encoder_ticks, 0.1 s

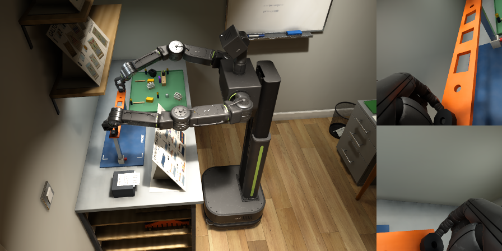R joints 105 15 -118 50 79 -74 83, 714 -201 258, 0 0 -100, 71 -71 0, 15, tips 10 19 104, 13 59 105, 5 36 56, -8 34 50, -18 33 46. L joints 93 15 -86 25 111 -66 -44, 725 159 258, 0 0 -100, -66 75 0, 16, tips 14 -19 105, 13 -59 105, 5 -36 56, -8 -34 51, -18 -33 46. Torso joints 760. Base. Camera 412 1325 1386, -5 -72 -69, -100 8 -2
3244,2218,706,2622,2952,1205,2993,15,10,19,104,13,59,105,5,36,56,-8,34,50,-18,33,46,3104,2217,1069,2329,3316,1300,1551,16,14,-19,105,13,-59,105,5,-36,56,-8,-34,51,-18,-33,46,760,0,0,2048

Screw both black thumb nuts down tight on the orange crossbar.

3255,2281,723,2705,2939,1289,2880,19,11,16,104,13,62,105,5,36,57,-8,34,50,-17,33,46,3132,2304,981,2544,3228,1407,1865,22,13,-14,105,13,-63,105,5,-36,57,-8,-34,52,-18,-33,46,759,0,0,2048
